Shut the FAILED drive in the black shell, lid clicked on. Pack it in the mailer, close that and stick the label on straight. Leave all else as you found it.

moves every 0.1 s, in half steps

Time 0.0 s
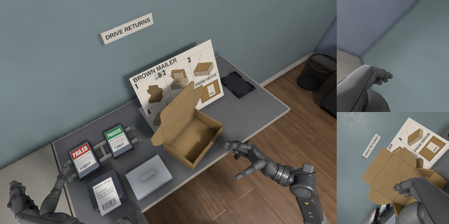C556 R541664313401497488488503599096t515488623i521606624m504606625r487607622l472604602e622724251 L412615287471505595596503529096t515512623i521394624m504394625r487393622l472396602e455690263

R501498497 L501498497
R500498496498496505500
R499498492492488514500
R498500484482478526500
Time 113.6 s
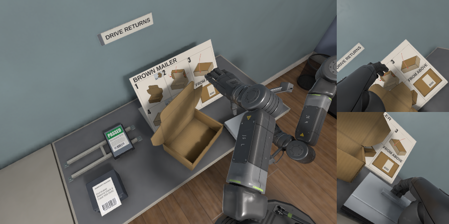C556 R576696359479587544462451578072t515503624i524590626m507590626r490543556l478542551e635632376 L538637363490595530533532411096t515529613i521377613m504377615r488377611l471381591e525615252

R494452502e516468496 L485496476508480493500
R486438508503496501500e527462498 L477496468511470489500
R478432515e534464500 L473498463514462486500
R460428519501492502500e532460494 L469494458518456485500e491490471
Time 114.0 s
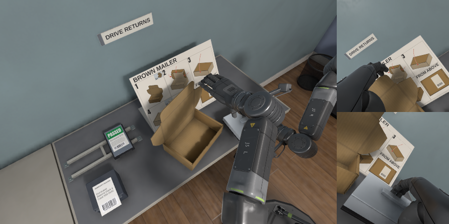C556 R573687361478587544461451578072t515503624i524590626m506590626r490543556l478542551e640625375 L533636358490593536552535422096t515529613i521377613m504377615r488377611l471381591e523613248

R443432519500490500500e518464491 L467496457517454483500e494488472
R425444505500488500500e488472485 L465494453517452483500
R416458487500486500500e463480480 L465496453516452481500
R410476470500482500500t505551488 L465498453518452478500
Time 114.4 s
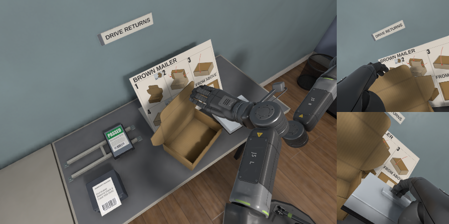C556 R559677363476588541454453575072t515503624i524590626m506590626r490543556l478542551e639620373 L526636350488590543578535448096t515529613i521377613m504377615r488377611l471381591e522612242

R411486463501482502500 L466494455519454478500
R412496458501484502500 L468494454519456476500
R414498460501484502500e436504473 L466496455519456476500
R415498461501482502500e443504472 L469496456517458477500
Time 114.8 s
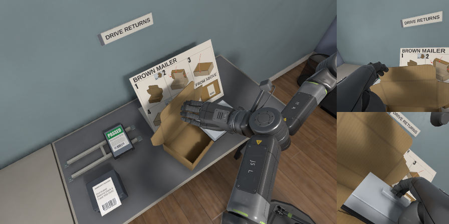C556 R540677356472589537445454570072t516503624i524590625m506590626r490543556l478542551e626621368 L519635342488585551595525480096t515529613i521377613m504377615r488377611l471381591e520612238

R416494465501480502500e450506474 L473496461516462479500
R423492471501480502500e461512482 L478496470513470482500
R430486477501480502500e468506482 L483494477510476488500
R446488482501484502500e474508486 L489498483505482492500
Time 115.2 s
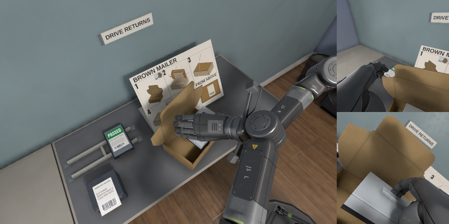C556 R524678351468589532436455562072t516503624i524590625m506590626r490543556l478542551e617622364 L513635336487582556599514504096t515529613i521377613m504377615r488377611l471381591e519613236

R456484486499488503500e481502488 L496496489504488494500
R473488491499492503500
R485490495t503551488 L503496497
hold
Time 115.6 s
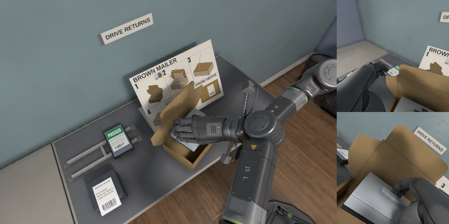C556 R516677349466590529432456559072t516503624i524590625m506590626r490543556l478542551e614623362 L512635334486581557599511509096t515529613i521377613m504377615r488377611l471381591e519613236

R501490497
hold
hold
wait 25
R502500499500498500500
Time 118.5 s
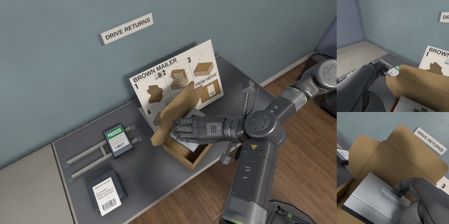C556 R516677349466589529432455559072t515503624i524590625m506590626r490543556l478542551e614623362 L512635334486581557599511509096t515529613i521377613m504377615r488377611l471381591e519613236

R499510503497498497500
R496528506492500490500
R494540507489500487500 L502498499
R494546507491500488500e486520497
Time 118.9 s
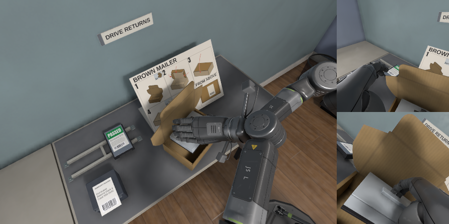C556 R515683350472593524429463560072t515503624i524590625m506590626r490543556l478542551e613626362 L512635334486581557599511509096t515529613i521377613m504377615r488377611l471381591e519613236

R496546506493500494500
R497542503497500499500
R499542503
R499530503504500505500
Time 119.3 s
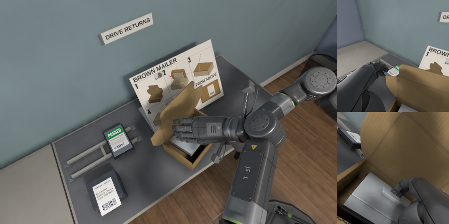C556 R514694351476595520428468562072t515503624i524590625m506590626r490543556l478542551e611632362 L512635334486581557599511509096t515529613i521377613m504377615r488377611l471381591e519613236

R500520500508500510500
R501510497508500510500
R503502497507500508500
R504498499i498476498
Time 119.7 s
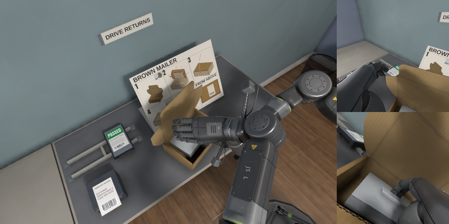C556 R513698351472593524429463560072t515503624i524590625m506590626r490543556l478542551e610635363 L512635334486581557599511509096t515529613i521377613m504377615r488377611l471381591e519613236

hold
hold
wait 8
L500496500
Rt502544492i499480499m500483497r500501498l500501499 L497496499502498499500
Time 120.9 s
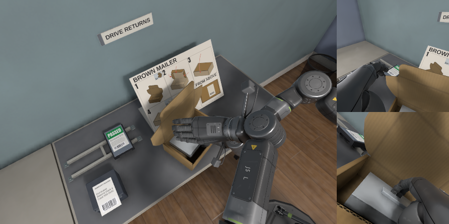C556 R514698351472593524429463560072t515503624i523590625m506590626r490543556l478542551e610635363 L512635334486581557599511509096t515529613i521377613m504377615r488377611l471381591e519613236

Rt501535496i499485500m500488498l500501498 L489494500503494497500
Rt500523499i499490500m500493499l500500499 L482492498504492494500t500499501i500502502m500503502r500502502l500503503
Rt500504500i500499500m500499500r500500501l500499501 L474492499505488492500t500494504i500508506m500509506r500508506l500508507
R502496499t500498500i501500500r500499501 L466492500507486491500t500489506i500512508m500513508r500512508l500512509
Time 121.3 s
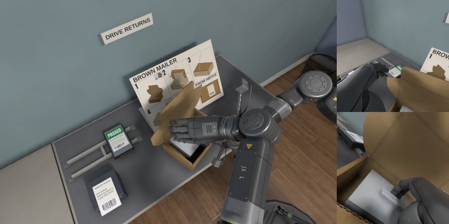C556 R514698351471592525430462560068t515506624i523589626m506589625r490544554l478543550e610635363 L509634334486580558599507515096t515527614i521380615m504380617r488379613l471385594e519613236

R503480497t500498500i500501500m500500501e501484497 L460490502508484488500t500490506i500513508m500512507r500513508l500511508
R508458493t500498500i500502500m500501501e508470499 L458486501508482488500t500493505i500512507m500512505r500512505l501510506
R512438491t500498500i500503500m500502500e513462500 L460486500510480488500t500496502i500512504m500511502r500511503l501504503
R512428493t500492499i500508500m500507500r500500501l501500501e518462502 L462488501510480486500t500496502i500505502m500504501r500504501l500501501
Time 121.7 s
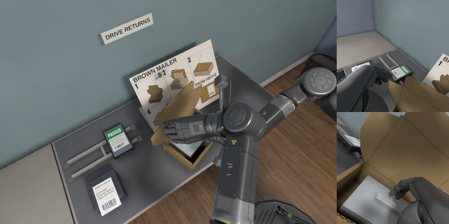C556 R514693351470592525430461560072t515503624i523590626m506590626r490543555l477542551e611631362 L501632335486578560597498525096t515517621i521393624m504395625r488394621l472397603e519615237

R512428498496508506500m500508500r500499504l500500503e515468501 L463492503511480483500t500493502i500504500m500503500r500504500
R510434503491516510500t500496500m500505500r500498507l501499503e513474500 L465494503511478483500t500496502l500502501
R509440514484530519500m500502499r500499505l501498505e506484498 L469496503511478483500t500496501m500502500l500503502
R508444521478544526500t500500501l501499503e502494499 L474498504511478483500t500498501
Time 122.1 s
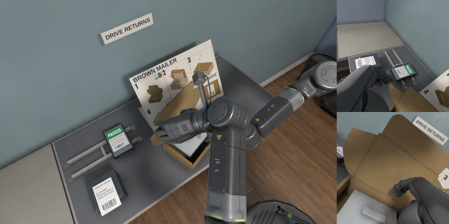C556 R516678351466591523439460569086t515496624i523598626m506597626r490541561l478541554e614625362 L492631336486575564590483540095t515511623i521404627m504399625r488400621l472399604e519615240

R509450529471552532500r500500502l501498504e497502499 L478502504513478482500t500495501l500501500
R507448529468554534500 L481500505513478482500t500492502i500494498m500502500
R509446531466556534500r500500502l500499503 L486500503513478482500t500497500m500501500
R509454529463556531500t500501500r500500502 L491508504512478481500t500497500l500498499
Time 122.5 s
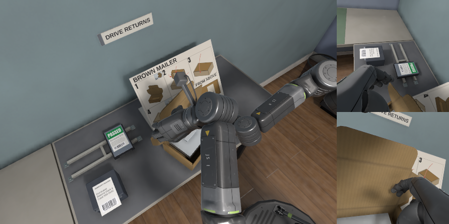C556 R517669356455587519473467590087t515496625i523598626m506597625r490541563l479539558e614625362 L488631337485572568581470550088t515505625i521404627m504401625r488400621l473403606e520617244

R508452531461554532500 L493508505512478481500t500502499i500497498m500499500
R506450532458552531500r500499501e497502499 L496508508512480481500t500502500
R506450534456550530500r500499501e502496499 L498510507512480481500
R506450532453548528500 L501512508512480481500
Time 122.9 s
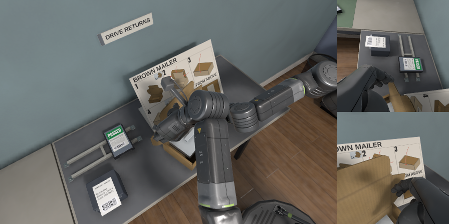C556 R518658363441580513519497598086t515497625i523598626m506597625r490540565l478539559e613626362 L486634339484568572566453559089t515507624i521404627m504400625r488400621l473402605e521619248

R504448533453548528500 L504510509512480481500e507504519
R504452533452546527500 L504512509511482479500e507504519
R502450533448544526500 L504512509511482479500
R501454536445542525500 L505516509511482479500
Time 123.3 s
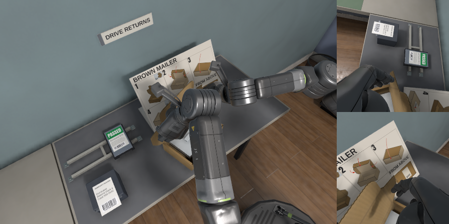C556 R518648370430571508546536581086t515497625i523598626m506597625r490540566l478539559e613625362 L486637341484564575550440562089t515507624i521404627m504400625r488400621l473402605e522620251

R498454535447540524500 L506512511511484483500
R499458532450536521500 L505510509509486484500
R500468523461528517500 L504506505507490489500
R501478515475518512500 L503502501504494494500
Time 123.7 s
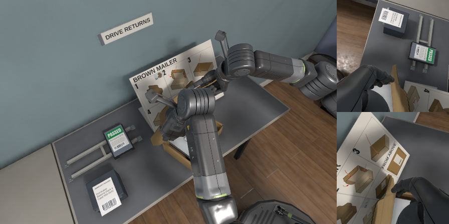C556 R517640377422562504555566551086t515497625i523598626m506597625r490540566l478539559e611625360 L487639343484562577536431563089t515507624i521404627m504400625r488400621l473402605e522622253

R500488506 L502500499503498497500
R500494500496502501500
R501496497
L504498499
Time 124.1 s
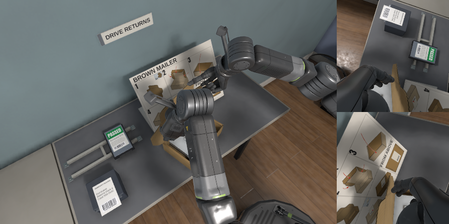C556 R516639377420561503555570545086t515497625i523598626m506597625r490540566l478539559e611625360 L487640344484561578535430562089t515507624i521404627m504400625r488400621l473402605e522623253

hold
hold
hold
R504498500
hold
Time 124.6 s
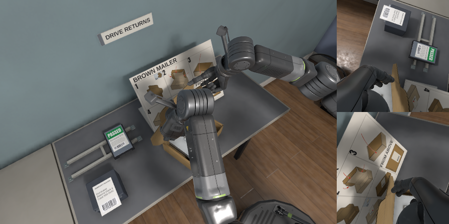C556 R516639377420560503555570545086t515497625i523598626m506597625r490540566l478539559e611625360 L487640344484561578535430562089t515507624i521404627m504400625r488400621l473402605e522623253

R504498500
hold
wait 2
Rt505502501i501503499
Rt533522500i501515495m500510500r500499505l500500501
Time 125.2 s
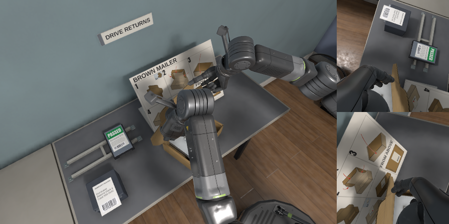C556 R517639378420561503555570545086t516497625i524598625m506597625r490540566l478539559e611625360 L487640344484561578535430562089t515507624i521404627m504400625r488400621l473402605e522623253

Rt555550487i502529487m499524498r498509535l500499513
Rt551574467i502536478m498543487r494551554l492521540
Rt515581454i502530477m498539482r493595531l482565537
Rt489559463i501517484r495588500l480580510
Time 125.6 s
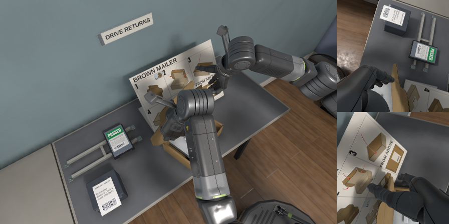C556 R517639378420561503555570545061t577556604i526632609m505633619r486567616l477547590e611625360 L487640344484561578535430562089t515507624i521404627m504400625r488400621l473402605e522623253

Rt480531481m500510491l488561485
Rt489509497i499498502m500503497l497524485
Rt495495505i493477519m499479513r500494504l500505496
Rt493480511i490445530m499431517r502458516l502481513
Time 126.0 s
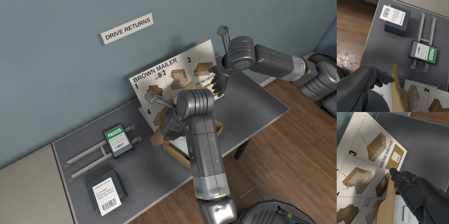C556 R517639378420561503555570545026t559599579i524636604m504644611r483636606l459621588e611625360 L487640344484561578535430562089t515507624i521404627m504400625r488400621l473402605e522623253

Rt483467511i493419522m501403484r505415497l511438511
Rt471458501i498428507m503424455r506417460l517422481
Rt473464493i501460497m502466458r505450451l513445460
Rt481476492m501493481l509481463
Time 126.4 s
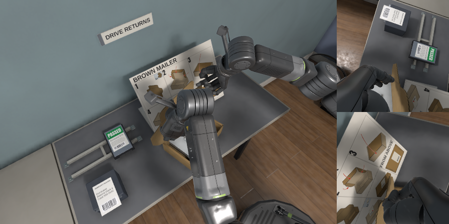C556 R517639378420561503555570545000t532556585i517552626m506545583r490541580l475541577e611625360 L487640344484561578535430562089t515507624i521404627m504400625r488400621l473402605e522623253

Rt491489497i500497499m500498493
Rt496496498i500496499m500500495r500500494l501500495
R503502497504496499500t498498499l500500498
R504510494509490496500
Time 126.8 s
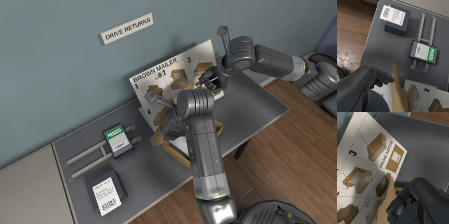C556 R517639378421561503555570546000t522545581i517547624m506544575r490540568l477539560e611625360 L487640344484561578535430562089t515507624i521404627m504400625r488400621l473402605e522623253

R505522490518478491500i500501500e512508510
R506536483529466487500r500500499e515510516
R507546478536454482500i500501501e518516519
R508556476542448480500e519518521
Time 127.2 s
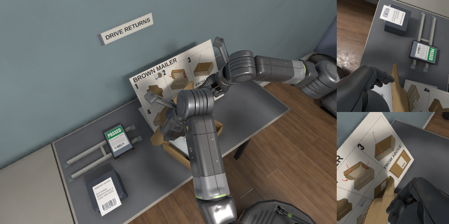C556 R518646375426567498548555569000t522545580i517548624m506544575r490540566l477539560e614627363 L487640344484561578535430562089t515507624i521404627m504400625r488400621l473402605e522623253

R508556476544446479500
R509556473544446479500
R505554474543446477500
R501550474543448477500
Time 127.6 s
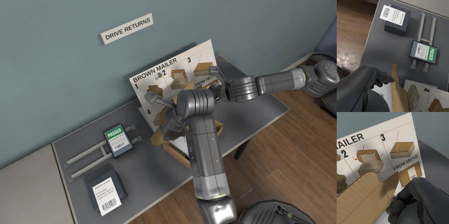C556 R519658370439579494523524594000t522545580i517548624m506544575r490540566l477539560e618630367 L487640344484561578535430562089t515507624i521404627m504400625r488400621l473402605e522623253

R496548474544446479500
R492542473544446479500
R489538476544446479500e497500499
R485536476544446479500e494498496
